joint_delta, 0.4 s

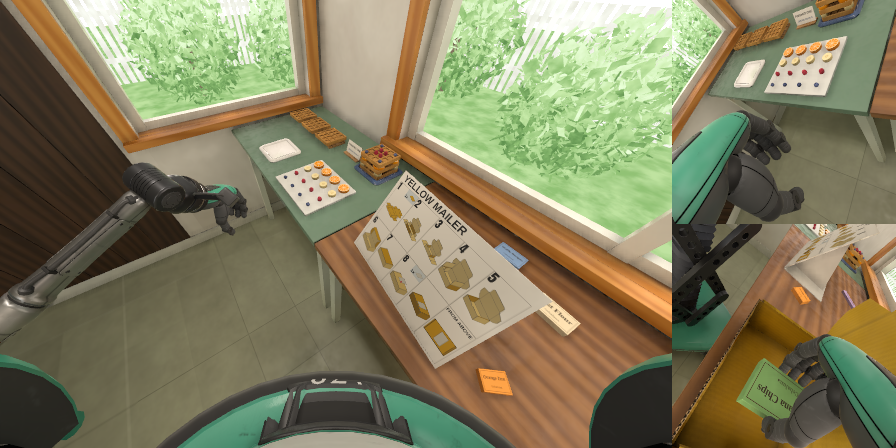R joints -56 7 90 74 88 -106 -122, -208 -541 902, 0 0 -100, 89 45 0, 51, tips 15 13 124, 21 79 125, 4 79 125, -12 78 121, -28 90 109. L joints 15 53 -19 121 41 -73 29, 458 248 1009, 0 -1 -100, -99 14 0, 42, tips 15 -18 124, 21 -75 125, 4 -75 126, -12 -75 121, -28 -78 110. Torso joints 375. Base. Head 0 48. Camera 88 0 1430, 65 0 -76, 0 -100 0

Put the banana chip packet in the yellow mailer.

R526516471441473536458485t500512499i501493499m500497499r499499500l500500500 L501500499500500500500501t500500500m500500500r500499500l500500500 B500500500 E500500
